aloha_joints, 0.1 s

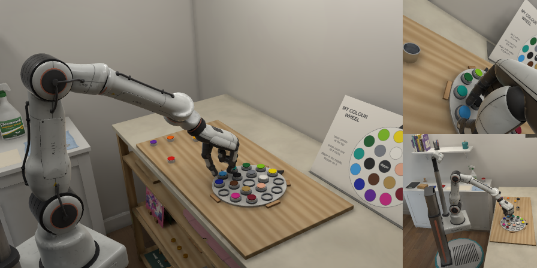R joints 17 3 121 -41 29 43, 578 -192 54, 0 0 -100, 77 -64 0, 16, tips 21 41 176, 22 92 178, 9 64 90, -15 61 80, -31 60 73. Torso joints 401. Base. Camera -442 -905 805, 71 55 -44, 58 -81 -7
[0.296, 0.049, 2.115, -0.721, 0.502, 0.743, 0.12, 0.021, 0.041, 0.176, 0.022, 0.092, 0.178, 0.009, 0.064, 0.090, -0.015, 0.061, 0.080, -0.031, 0.060, 0.073, 0.401, 0.000, 0.000, 0.000]

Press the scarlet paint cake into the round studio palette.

[0.264, 0.009, 2.111, -0.670, 0.538, 0.660, 0.14, 0.021, 0.038, 0.176, 0.022, 0.095, 0.178, 0.009, 0.062, 0.095, -0.014, 0.059, 0.083, -0.031, 0.058, 0.076, 0.401, 0.000, 0.000, 0.000]
